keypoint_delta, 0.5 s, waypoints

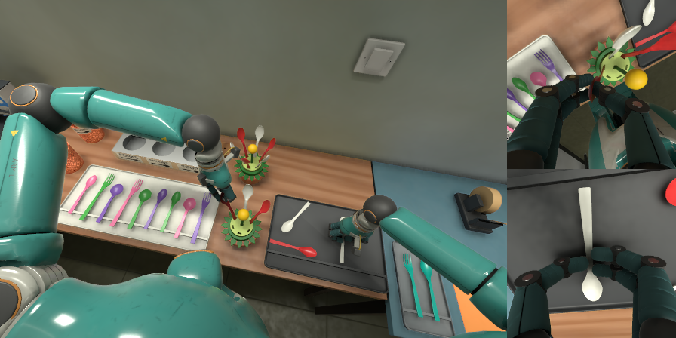R 322 724 210, -1 100 0, -97 -1 25, 3, tips 0 -12 129, 12 7 130, -12 8 130. L -57 563 274, 12 99 -8, 72 -14 -68, 0, tips 0 6 144, 12 -5 146, -12 -5 146. Base. Camera 1588, 4 84 54, 100 -5 0

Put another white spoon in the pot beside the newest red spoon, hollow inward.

R475433507467500523475495513t500506497i500495498m500497499 L498481505520495479483504513t500518500i500482500m500481500 B500500500
